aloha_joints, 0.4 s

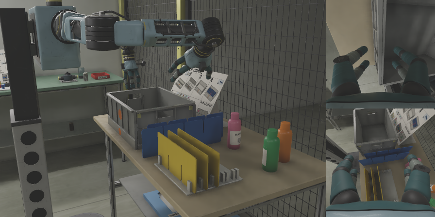R joints -12 88 11 81 138 -89 -1, 423 -422 341, 13 75 -64, 98 -17 0, 112, tips 19 -66 131, 19 66 131, -19 66 131, -19 -66 131. L joints 86 60 -104 110 -90 65 -42, 437 202 185, 1 -21 -98, -1 -98 21, 55, tips 19 35 131, 19 -35 131, -19 -35 131, -19 36 131. Torso joints 762. Base. Camera -139 -1371 525, 42 87 -27, 90 -44 -2
[1.504, 1.049, -1.817, 1.921, -1.569, 1.128, -0.731, 0.49, 0.019, 0.035, 0.131, 0.019, -0.035, 0.131, -0.019, -0.035, 0.131, -0.019, 0.036, 0.131, -0.207, 1.533, 0.188, 1.415, 2.408, -1.546, -0.011, 1.00, 0.019, -0.066, 0.131, 0.019, 0.066, 0.131, -0.019, 0.066, 0.131, -0.019, -0.066, 0.131, 0.762, 0.000, 0.000, 0.000]

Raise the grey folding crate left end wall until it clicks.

[1.517, 1.047, -1.807, 1.928, -1.556, 1.148, -0.722, 0.49, 0.019, 0.035, 0.131, 0.019, -0.035, 0.131, -0.019, -0.035, 0.131, -0.019, 0.037, 0.131, -0.207, 1.532, 0.188, 1.415, 2.407, -1.546, -0.011, 1.00, 0.019, -0.066, 0.131, 0.019, 0.066, 0.131, -0.019, 0.066, 0.131, -0.019, -0.066, 0.131, 0.762, 0.000, 0.000, 0.000]
